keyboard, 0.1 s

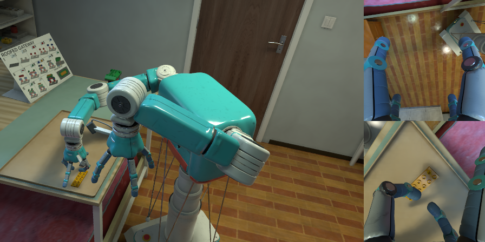R -310 872 863, 1 100 1, -99 0 17, 18, tips 0 -16 111, 95 0 110, 0 16 111, -95 0 110. L -73 523 529, 0 100 -1, -47 0 88, 126, tips 0 73 123, 73 0 123, 0 -73 123, -73 0 123. Base. Camera 1702, 8 55 83, 99 -14 0

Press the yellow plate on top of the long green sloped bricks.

R> f9
